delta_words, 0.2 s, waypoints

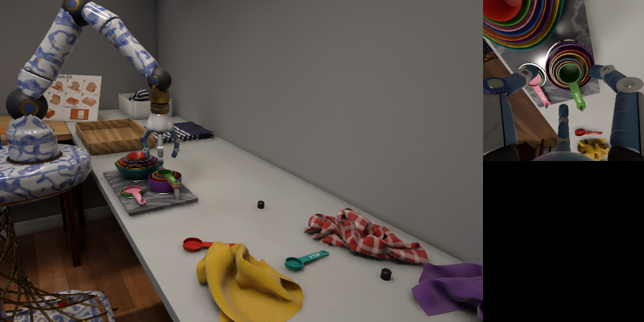R -255 373 1098, -2 100 0, 95 2 -31, 84, tips 0 -50 147, 43 25 147, -44 25 147. Base. Camera 503, 1 33 95, 100 -4 0

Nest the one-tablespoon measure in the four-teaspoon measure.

R left 8 away 1 tipaway 1 ccw 18 tipleft 1 open 1t500500500i501501500m499500500 B500500500
